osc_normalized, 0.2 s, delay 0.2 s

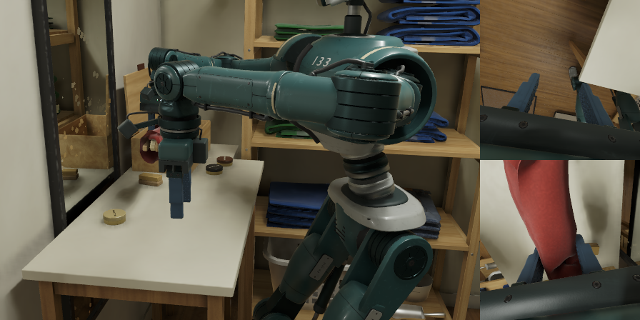R 434 -288 191, 4 -2 -100, 95 -32 5, 42. L 442 257 216, 0 -1 -100, -30 -95 1, 60. Base. Camera 527 1045 542, -22 -93 -30, -97 22 2

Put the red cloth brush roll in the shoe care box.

[-0.005, -0.101, 0.011, 0.010, -0.008, -0.007, 0.40, 0.000, 0.000, 0.000, 0.000, 0.000, 0.000, -0.08, 0.000, 0.000, 0.000]
